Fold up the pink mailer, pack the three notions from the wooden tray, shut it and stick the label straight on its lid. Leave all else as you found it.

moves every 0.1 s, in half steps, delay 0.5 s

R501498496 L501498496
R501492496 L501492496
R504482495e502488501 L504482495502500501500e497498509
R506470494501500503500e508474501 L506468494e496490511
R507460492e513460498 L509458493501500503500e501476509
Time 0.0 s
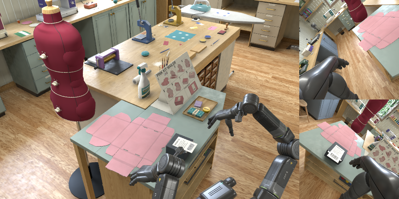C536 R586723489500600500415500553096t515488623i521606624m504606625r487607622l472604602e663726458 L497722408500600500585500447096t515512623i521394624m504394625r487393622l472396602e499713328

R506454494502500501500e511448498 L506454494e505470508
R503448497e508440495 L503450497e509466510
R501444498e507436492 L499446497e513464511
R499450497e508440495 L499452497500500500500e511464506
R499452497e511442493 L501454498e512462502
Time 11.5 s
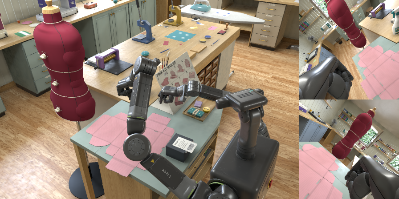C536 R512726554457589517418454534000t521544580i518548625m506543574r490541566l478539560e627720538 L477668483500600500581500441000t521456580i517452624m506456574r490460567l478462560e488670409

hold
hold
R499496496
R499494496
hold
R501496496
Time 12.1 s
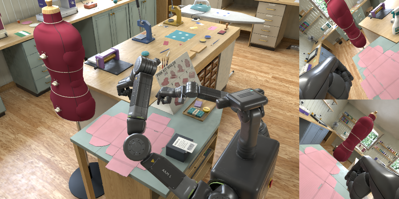C536 R511726553456588517418453533000t521544580i518548625m506543574r490541566l478539560e626720538 L477668483500600500581500441000t521456580i517452624m506456574r490460567l478462560e488670409

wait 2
R477524522499500496500 L485540501504504506500e475520474
R453552547497500490500 L467586503509506510500e451542446
R439568557496500488500 L456608503511508510500e447562447
R442564555496500488500 L458604504511508510500e457572459
R448566556496500488500 L463602504511508510500e463578461
R451570553497500490500 L464602504511508510500
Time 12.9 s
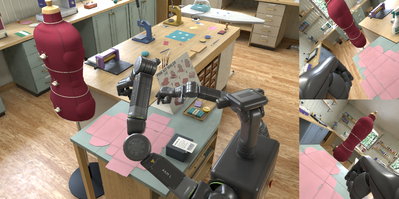C536 R510726553456588517418453533000t521544580i518548625m506543574r490541566l478539560e624721538 L477668484500600501580501441000t521456580i517452624m506456574r490460567l478462560e486671407

R455574548497500490500 L464598504511510510500
R462578540498500489500 L463600504511508510500
R473564528499500491500 L461604503511508510500
R484542515499502496500 L463604504511508510500
R494518504 L463600504510508512500
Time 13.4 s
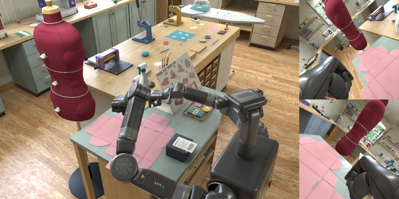C536 R496745569467594512413465534000t521544580i518548625m506543574r490541566l478539560e606725537 L465697486489599511575515436000t521456580i517452624m506456574r490460567l478462560e474691394

L463600504512508513500
R501496498 L462600505513508511500
L462602505511508510500
L460602505510508512500e511558481
L463596504511508510500e512554485
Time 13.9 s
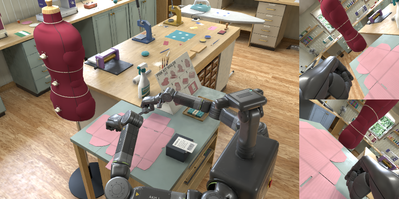C536 R488762577474596510410473535000t521544580i518548625m506543574r490541566l478539560e594728533 L454725488481596521568528432000t521456580i517452624m506456574r490460567l478462560e471711385

L471574502510506508500e512542491
L483548500506504506500
L492520499
hold
hold
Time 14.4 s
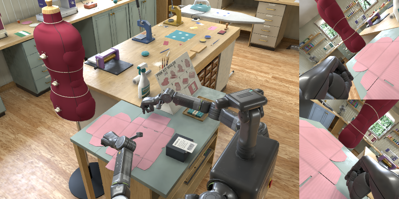C536 R488762577474596510411472535000t521544580i518548625m506543574r490541566l478539560e594728533 L443753491473591532558542431000t521456580i517452624m506456574r490460567l478462560e473728378

hold
hold
hold
L501496498
L501494498
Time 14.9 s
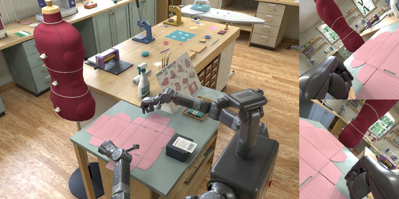C536 R488762577474596510411472535000t521544580i518548625m506543574r490541566l478539560e594728533 L440763492471588536555547431000t521456580i517452624m506456574r490460567l478462560e475732378

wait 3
R503522497 L504522499
R505544498 L506544500
R504544495 L508544501
R503524492 L506524500
R504510489 L508510501
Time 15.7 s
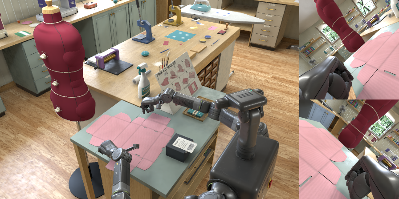C536 R488762577474596510411472535000t521544580i518548625m506543574r490541566l478539560e594728533 L440762492471589536555547431000t521456580i517452624m506456574r490460567l478462560e475732378

R505502487 L507502498
R502502484i499499500 L501502492
R497502478e503496503 L492502487
R494502468e501498503 L482500479i500502499
R492502463 L476502472
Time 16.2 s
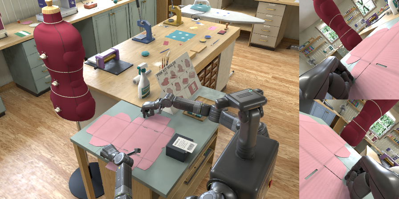C536 R489770576474596510411472535000t521544580i518548625m506543574r490541566l478539560e595732532 L441770492471588536555547431000t521456580i517452625m506456574r490460567l478462560e477737379

R490502456i500498499 L471502468i500501500
R488502451i500497499 L470502466i500501500
R489502449 L469506463i499500500
R489502449i500497499 L467510462i500502499e495492473
R489502449i500499500 L469506463i500501500e494488475
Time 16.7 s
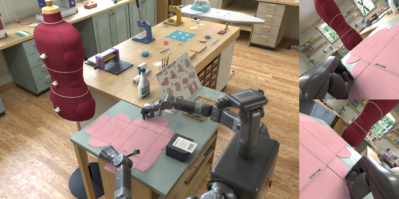C536 R488770571474596510411472535000t521544580i517549625m506543574r490541566l478539560e596732533 L439770489471588537555547431000t521456580i517452624m506456574r490460567l478462560e476736375

R488502451 L472498466i500499501e496488477
R488502455i500501500 L477496468i500498501e497488478
R488502462 L479496469
R488502468 L484496473
R490502475 L489498479
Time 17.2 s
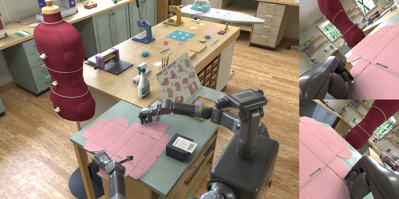C536 R484770558474596510411472535000t521544580i517546624m506543574r490541566l478539560e596735532 L430773480471589536555547431000t521456580i518454624m506456574r490460567l478462560e475734368

R495502485
R498502493 L499498496
Ri499503501
hold
Li499499500
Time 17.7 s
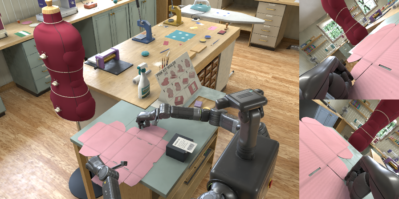C536 R481770549474596510411472535000t521544580i518545624m506543574r490541566l478539560e594736530 L425772472471588536555547431000t521456580i518453624m506456574r490460567l478462560e474732363

Ri499504501
L502498501i499500500
Li500501500
L502498501
Ri499505502 Li500499500
hold
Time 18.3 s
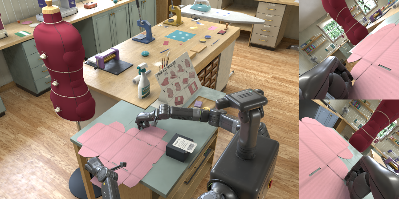C536 R481770549474596510411472535000t521544580i518546624m506543574r490541566l478539560e593737530 L424772472471588536555547431000t521456580i517452624m506456574r490460567l478462560e474732362

hold
Ri499506502
R502496501 L500492500i499497501
R499478502 L496474501
R499462497500498500500i499503501 L490462498501500496500
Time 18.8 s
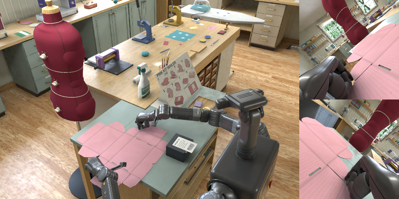C536 R481770549474596510411472535000t521544580i517546624m506543574r490541566l478539560e593737530 L424772472471588536555547431000t521456580i518454624m506456574r490460567l478462560e474732362

R503462474500494500500i500499500 L489470496502502482500e484448503
R509470450501492498500i501497499 L487480495505506470500i500499500e482432508
R510474444501492498500i501496499 L485480495506506466500e485438512
R509476446499492497500 L485482495505504468500e493462514
R508480448499492497500 L486484497505504468500i500498501e498488518
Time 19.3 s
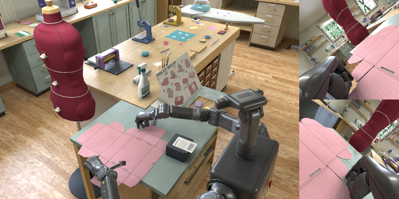C536 R480767549474596510410472535000t521544580i516552626m506543574r490541566l478539560e593735531 L423768472472589537556546431000t521456580i517453624m506456574r490460567l478462560e473729362

R508478450498492499500 L488484498505506468500i500498501e501510522
R508482454498492499500 L486486497508508460500
R507482464500494500500 L484482498508508454500
R504488478 L490482498509504463500
L496486499508498477500
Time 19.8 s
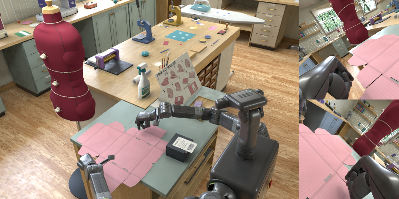C536 R482760535475596508408474528000t521544580i517548625m506543574r490541566l478539560e594734531 L420764472500591541564532430000t521456580i518454624m506456574r490460567l478462560e470717365

L499492497504498489500
hold
R503498499
hold
hold
